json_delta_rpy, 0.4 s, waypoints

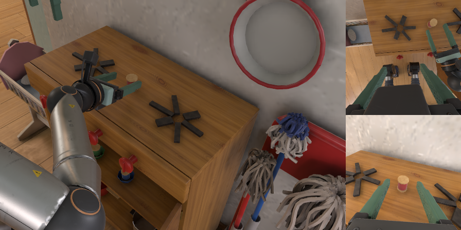R 497 -199 753, 90 21 -39, 24 -97 1, 64. L 408 -47 929, 0 0 -100, 0 -100 0, 80. Camera 58 -686 1283, 57 42 -71, 64 -76 6

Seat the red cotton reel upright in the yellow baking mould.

{"right": {"position": {"x": 30.7, "y": 9.1, "z": -16.7}}, "left": {"position": {"x": 0.1, "y": 0.0, "z": 0.0}}}
